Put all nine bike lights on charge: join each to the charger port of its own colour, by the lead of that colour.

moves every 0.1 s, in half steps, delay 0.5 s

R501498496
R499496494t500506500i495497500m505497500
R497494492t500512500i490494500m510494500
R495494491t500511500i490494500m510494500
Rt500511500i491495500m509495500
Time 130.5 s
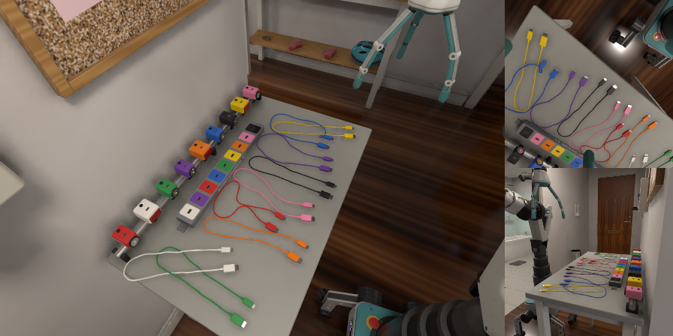C552 R577590381500600500468500405175t500404700i583548700m417548700e664532391

Rt500511500i490495500m510495500
Rt500511500i491495500m509495500
Rt500511500i491495500m509495500
Rt500511500i491494500m509494500
Rt500511500i491494500m509494500
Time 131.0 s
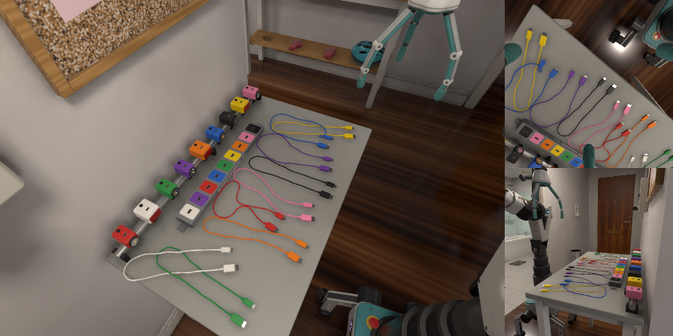C552 R576590381500600500468500405156t500416700i573542700m427542700e663531391

Rt500511500i490494500m510494500
R501496496t500511500i490495500m510495500
R501494494t500511500i490495500m510495500
Rt500512500i490494500m510494500
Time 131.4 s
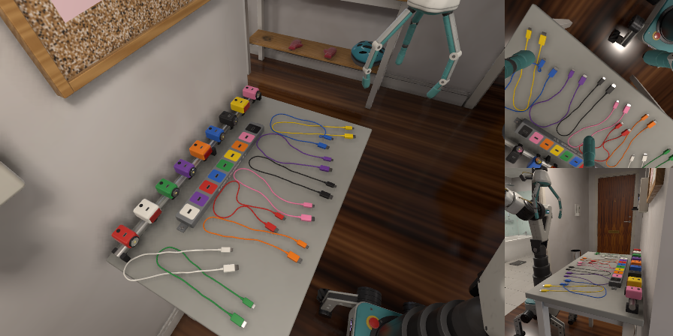C552 R576590381500600500468500405128t500430700i561536700m439536700e663531391

Rt500512500i490494500m510494500
Rt500512500i490494500m510494500
Rt500512500i489494500m511494500
Rt500513500i489494500m511494500
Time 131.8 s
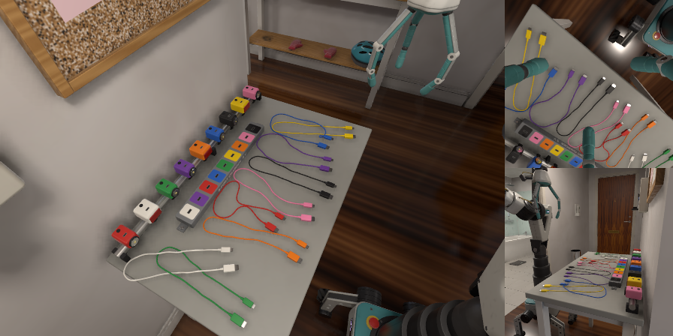C552 R576590380500600500468500405098t500446700i548528700m452528700e663531391

Rt500513500i489494500m511494500
Rt500506500i490494500m510494500
Rt500503500i495497500m505497500
Rt500505498i495497498m505497498
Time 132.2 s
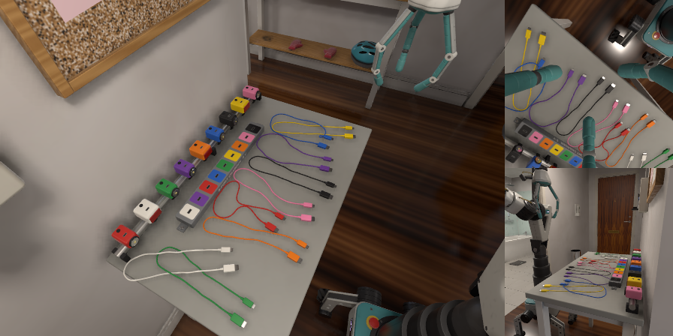C552 R576589380500600500468500405067t500462700i535520700m465520700e663531391

R500498498t500501500i499499500m501499500
R496500499500500502500
R492504501501498504500
R486508502499498508500e505530518
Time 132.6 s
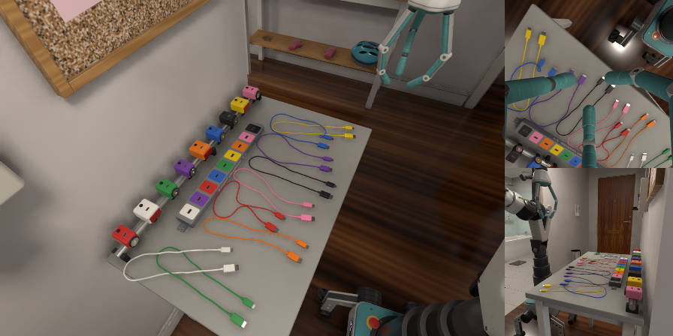C552 R576589380500600500468500405035t500477700i521513700m479513700e663531391

R480512503499498510500e503540524
R474516504498498514500e502546526
R466520505498496516500e498552531
R460522504497494519500e497556533
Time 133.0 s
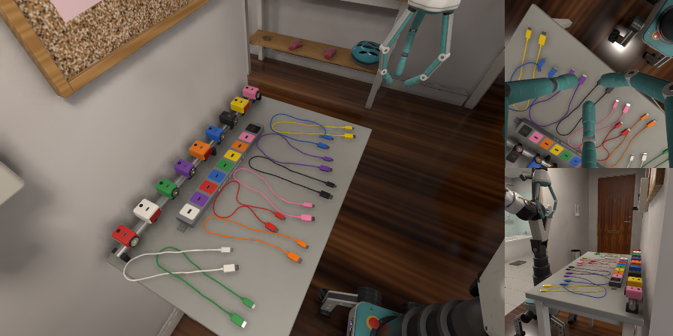C552 R576589380500600500468500405029t500479700i518511700m482511700e663531391

R452524503497494521500e491564538
R441526498496492525500e488572540
R428526476488490528500e482574541
R423518430470488531500e483568537
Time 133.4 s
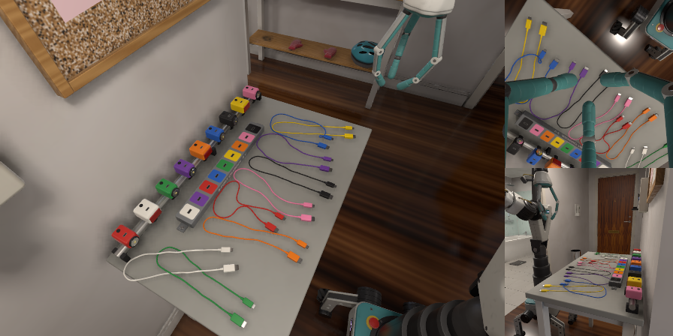C552 R572592381494600499469497405030t500479700i519511700m482511700e663535394

R431502387449490528500e487550524
R442482363435494524500e498532512
R451460360426498521500e503520504
R450442368422504519500e506516501
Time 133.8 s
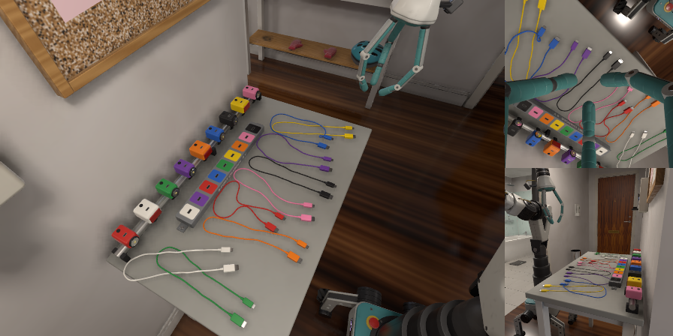C552 R563596382483598496473492404030t500479700i518511700m482511700e661545400

R446424381415512516500e506518501
R439410402413520513500e505520503
R431402427408526509500e505520503
R423398457408534505500e504520501
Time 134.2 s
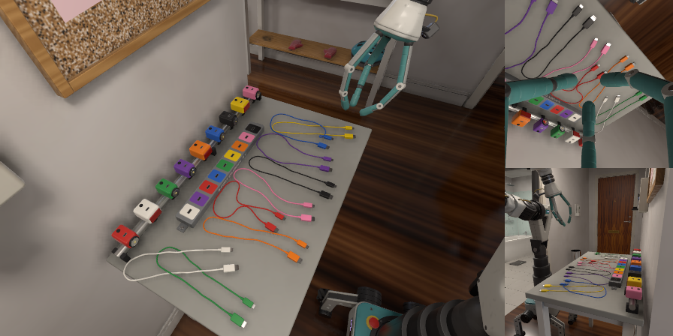C552 R551598365469591472482465408030t500479700i518511700m482511700e657554406

R414406490407542497500e506518501
R404422524407550489500e504520501
R397446557408556481500e504518501
R395482584411560473500
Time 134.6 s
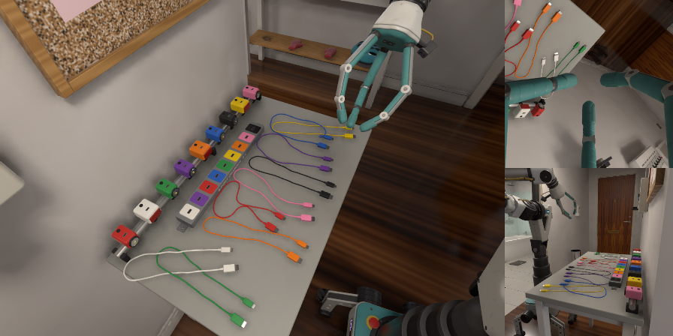C552 R542585342459565436483425436030t500479700i519510700m482511700e656557407

R398524606416564462500
R404568615423564455500e501528506
R407606611439562454500e488534512
R408632588470552462500e463550524
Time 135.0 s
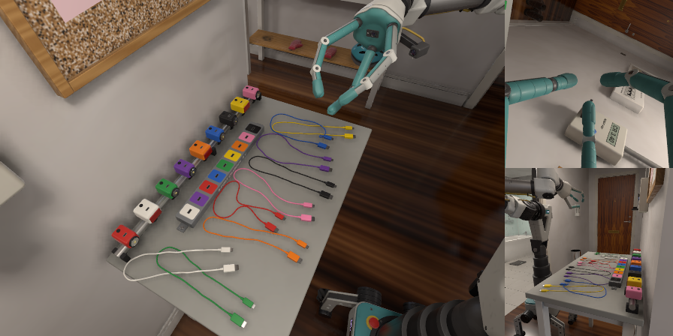C552 R526566337443526422473404489030t500479700i519510700m482511700e656561408

R410644551506538471500e440564533
R417642512530520473500e420566534
R428636476542504472500
R444624446537494462500
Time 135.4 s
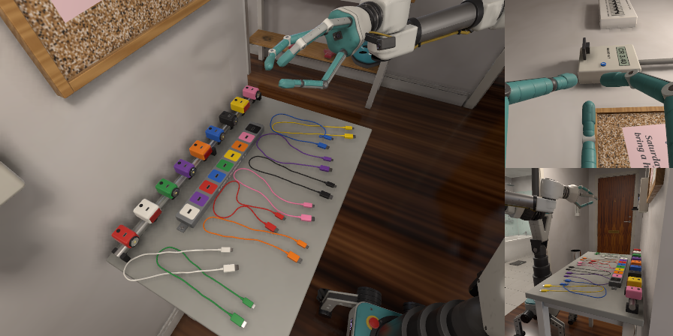C552 R507566355420504440461421547030t500479700i519510700m482511700e655565409

R458594431522492454500e397538525
R475556427505494453500e401516516
R489528427499498450500e407492514
R503518423496498448500e408482509
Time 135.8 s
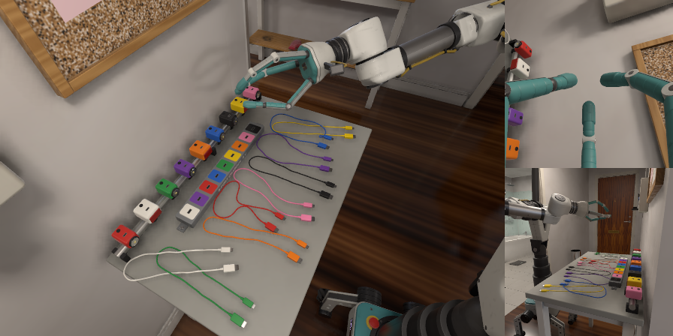C552 R490590368409517461461432562030t500479700i518510700m482511700e645575414

R516512427501496449500e418472506
R530510429503494451500e426468503
R541506433509492452500e429460500
R550504440513490454500e435452497
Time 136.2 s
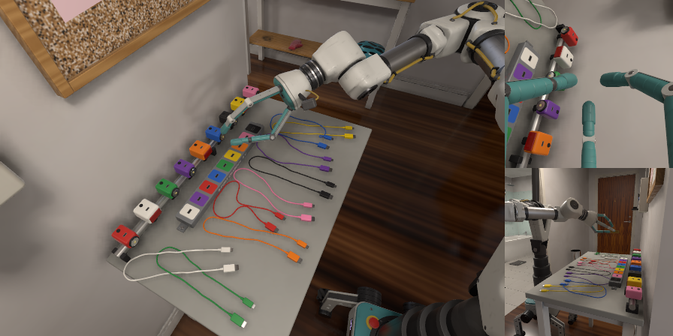C552 R482610360417542462444434550030t500479700i518510700m482510700e628583418

R557500449518490455500e441446495
R564498456520490457500e446442492
R570496466522492458500e450442489
R569492476525492462500
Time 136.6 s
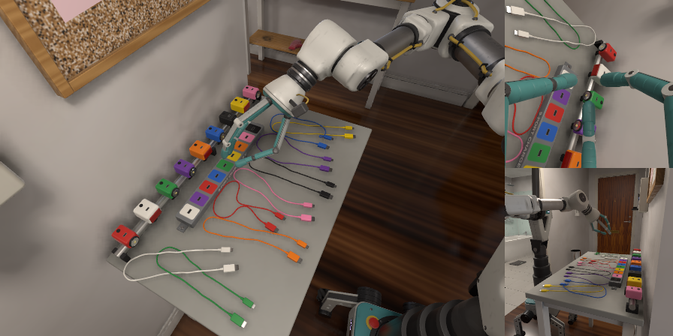C552 R485614347434564460426454549030t500479700i518510700m482510700e613579419

R568488484525492464500e461442483
R568484492526492468500e469440482
R566482496526494470500e475438481
R563482501526494472500e477448483
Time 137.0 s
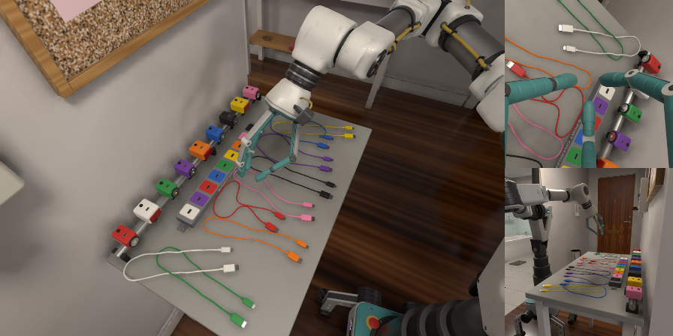C552 R496616339455582464414471541030t500479700i518510700m482510700e601570418

R557482504525496474500e482454484
R551482507521496479500e488462486
R546482508519496481500e492464487
R539482506518496485500e497470490
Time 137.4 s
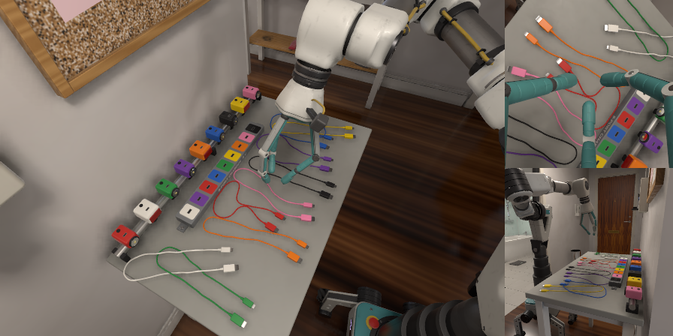C552 R509616337476594475407485534030t500479700i518510700m482510700e594560415

R531484506514498488500e499472490
R525486504511498490500e501482494
R519490503507500493500
R510494501505500495500
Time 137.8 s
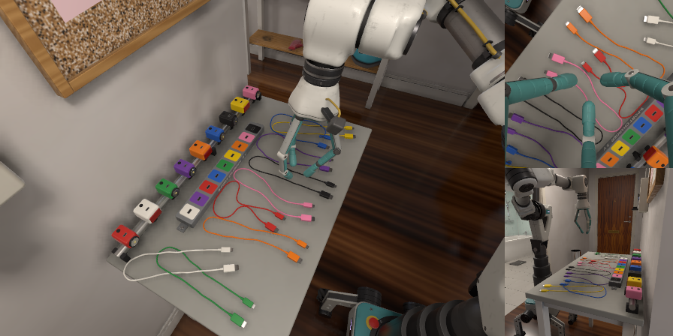C552 R520614339490599489405494530030t500479700i518510700m482510700e590551412

hold
R502496498
hold
hold
